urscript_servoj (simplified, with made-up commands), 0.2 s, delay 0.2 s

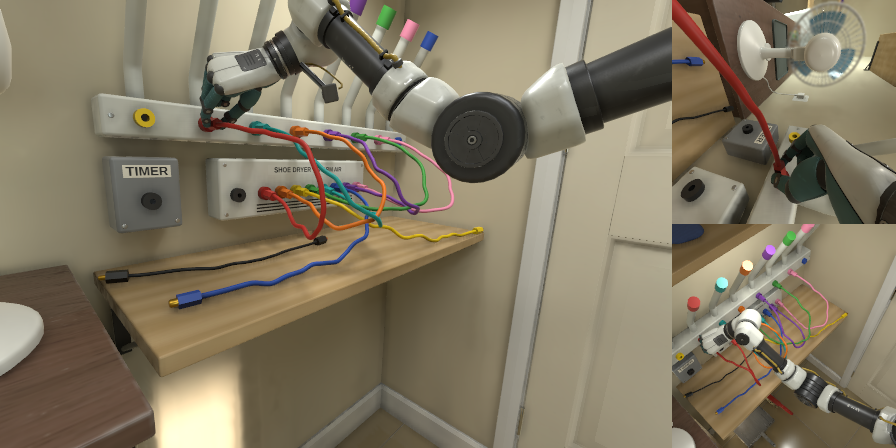R joints 67 15 72 39 -79 -88, 753 -297 1033, 74 -22 -63, 29 96 0, 3, tips 18 35 124, 16 60 125, 7 45 63, -10 43 56, -22 42 51. Torso joints 255. Base. Camera 342 155 979, 37 -91 -20, -92 -38 3
servoj([1.1612, 0.2621, 1.2607, 0.6823, -1.3837, -1.5366])
rq_move(248)
set_thumb([0.018, 0.035, 0.124])
set_index([0.016, 0.060, 0.125])
set_middle([0.007, 0.045, 0.063])
set_ring([-0.010, 0.043, 0.056])
set_little([-0.022, 0.042, 0.051])
set_torso([0.255])
set_base([0.000, 0.000, 0.0000])

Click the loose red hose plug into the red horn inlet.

servoj([1.2516, 0.2886, 1.0941, 0.7683, -1.3896, -1.6566])
rq_move(255)
set_thumb([0.021, 0.075, 0.101])
set_index([0.024, 0.021, 0.102])
set_middle([0.007, 0.044, 0.063])
set_base([0.000, 0.000, -0.0002])
